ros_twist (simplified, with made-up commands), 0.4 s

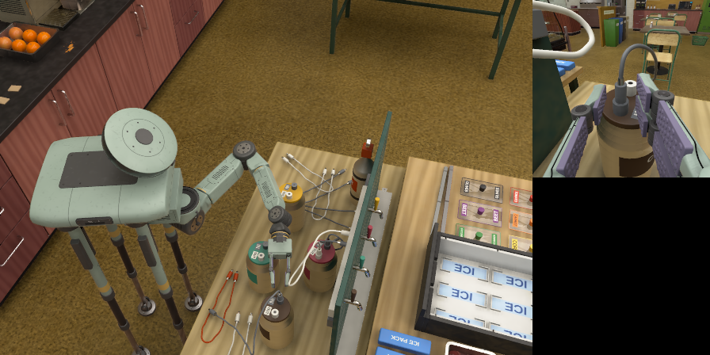R 571 -316 261, -6 -99 -16, -100 6 0, 33. Base. Camera 550 -1235 1822, 0 67 -75, 100 -4 -4

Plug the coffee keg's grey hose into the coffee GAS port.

twist: {linear: {x: -0.009, y: 0.042, z: 0.018}, angular: {x: 0.27, y: 0.02, z: 0.09}}
gripper: {position: 0.033}
cmd_vel: {linear: {x: 0.000, y: 0.000}, angular: {z: 0.000}}
